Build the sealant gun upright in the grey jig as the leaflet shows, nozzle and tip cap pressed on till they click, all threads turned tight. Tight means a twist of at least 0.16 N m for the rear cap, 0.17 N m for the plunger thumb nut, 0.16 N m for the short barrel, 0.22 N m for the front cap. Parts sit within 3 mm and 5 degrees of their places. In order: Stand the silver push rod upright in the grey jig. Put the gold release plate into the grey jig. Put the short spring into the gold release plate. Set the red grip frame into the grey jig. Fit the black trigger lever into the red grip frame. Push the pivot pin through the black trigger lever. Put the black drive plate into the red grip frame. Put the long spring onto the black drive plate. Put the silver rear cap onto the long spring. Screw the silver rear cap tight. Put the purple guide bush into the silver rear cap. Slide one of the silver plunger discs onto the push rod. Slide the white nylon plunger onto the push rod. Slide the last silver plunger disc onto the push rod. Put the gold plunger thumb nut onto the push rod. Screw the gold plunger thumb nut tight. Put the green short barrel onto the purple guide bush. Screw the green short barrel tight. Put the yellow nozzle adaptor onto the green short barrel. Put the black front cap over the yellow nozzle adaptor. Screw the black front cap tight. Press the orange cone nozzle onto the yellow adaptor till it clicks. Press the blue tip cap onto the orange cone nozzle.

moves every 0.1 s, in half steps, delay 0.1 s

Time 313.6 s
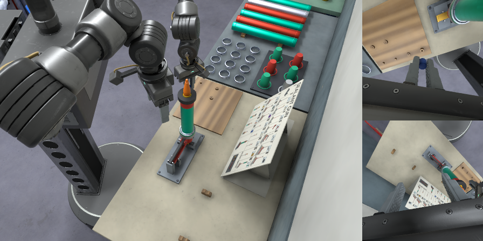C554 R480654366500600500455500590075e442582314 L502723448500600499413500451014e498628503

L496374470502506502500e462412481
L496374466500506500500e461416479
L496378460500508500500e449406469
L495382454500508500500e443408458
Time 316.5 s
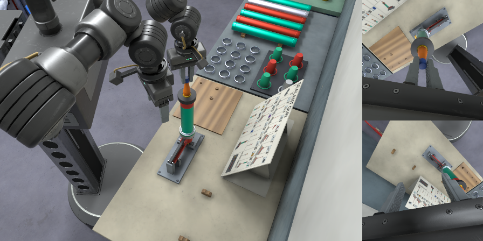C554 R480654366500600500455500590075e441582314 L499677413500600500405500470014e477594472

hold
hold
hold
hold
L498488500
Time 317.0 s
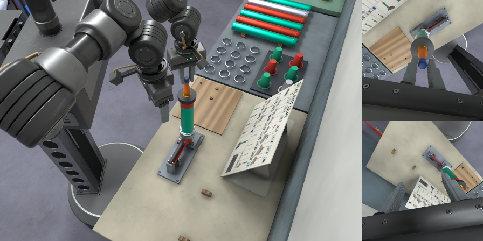C554 R480654366500600500455500590075e441582314 L499677413500600500405500470020e477594472

L498470502
L500466502500500500479
L500480500
hold
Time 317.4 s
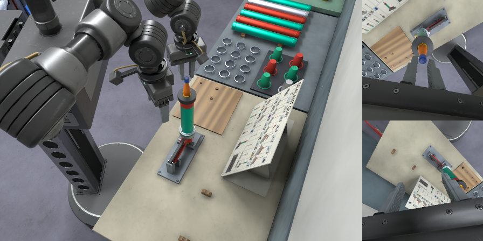C554 R480654366500600500455500590075e441582314 L499672413500600500405500470020e475591472

L500500500
hold
hold
hold
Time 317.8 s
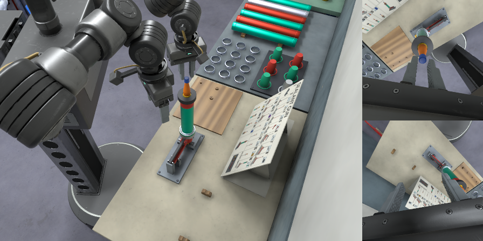C554 R480654366500600500455500590075e441582314 L499672413500600500405500470020e475591472

hold
hold
hold
L500504500
L500510500
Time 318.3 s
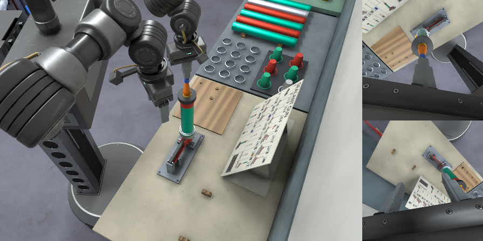C554 R480654366500600500455500590075e441582314 L499672413500600500405500470000e475591472

L500516500
L500520502
L500522502
L498530500
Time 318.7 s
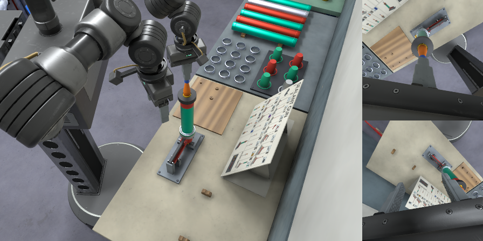C554 R480654366500600500455500590075e441582314 L499674413500600500405500470000e476592472

L500530500
L502532500
hold
hold
hold
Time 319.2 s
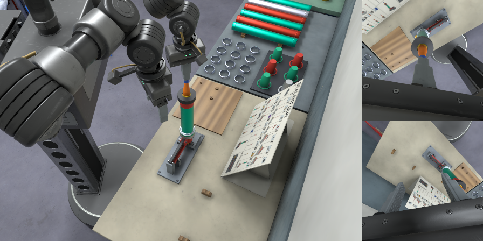C554 R479654366501600500455500590075e442582314 L499674413501600499405501470000e476592473

L502510500
L500488502502500502540
L498470513500500502540
L488454531500500500540
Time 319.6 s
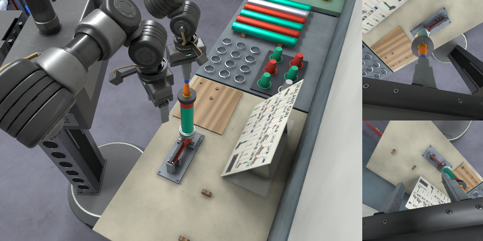C554 R480655366500600500455500590075e441582314 L499673413500600500405500470000e476592472

L475458560500500500540
L470470577500500500540
L474484574500500500530
L481490559
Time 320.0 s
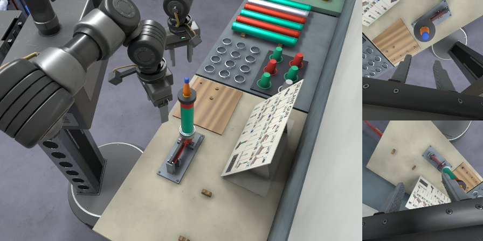C554 R479654366500600500455500590075e441582314 L494666425500600500405500470052e473587483

L490494531
L496496509
hold
hold
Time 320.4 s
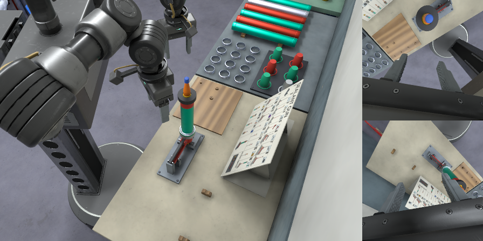C554 R480654366500600500455500590075e441582314 L492664431500600500405500470060e472585491

hold
hold
hold
hold
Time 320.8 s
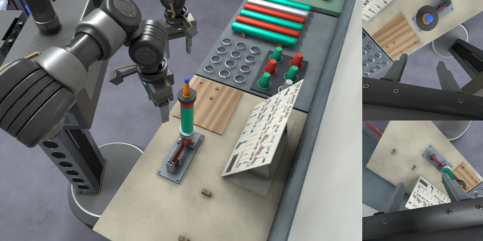C554 R480654366500600500455500590075e441582314 L492665431500600500405500470060e472585491

hold
hold
hold
hold
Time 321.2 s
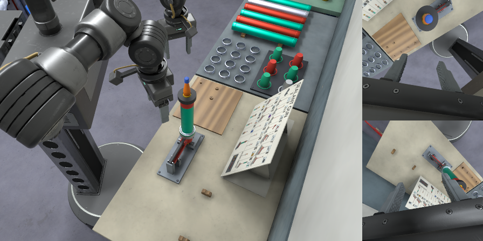C554 R480654366500600500455500590075e441582314 L492665431500600500405500470060e472585491

hold
hold
hold
hold
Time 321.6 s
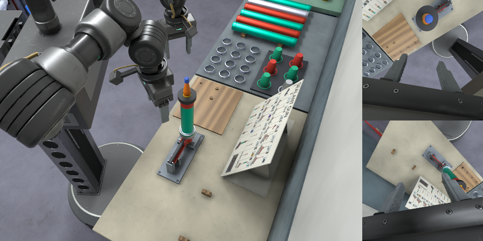C554 R480654366500600500455500590075e441582314 L492665431500600500405500470060e472585491

hold
hold
hold
hold
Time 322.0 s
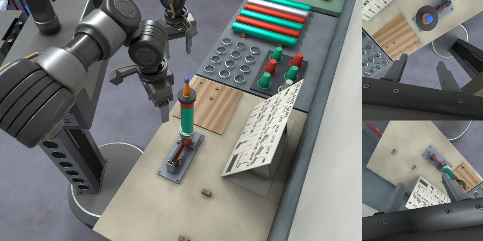C554 R480654366500600500455500590075e441582314 L492665431500600500405500470060e472585491

done
